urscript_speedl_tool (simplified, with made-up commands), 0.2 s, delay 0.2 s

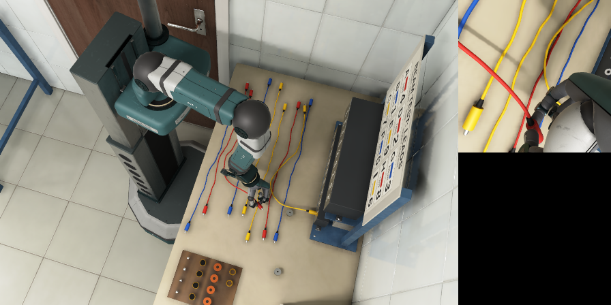R 100 1542 416, -1 68 -73, 75 49 45, 2, tips 18 34 106, 20 58 108, 7 45 62. Base. Camera 2420, 0 93 38, 100 1 0

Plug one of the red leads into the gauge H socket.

speedl(in_tool([-0.122, 0.137, -0.035, -0.20, -0.33, -0.83]), a=5)
rq_move(255)
set_thumb([0.002, 0.005, -0.003])
set_index([0.000, 0.000, 0.000])
set_middle([0.000, 0.000, 0.000])
set_base([0.000, 0.000, 0.00])
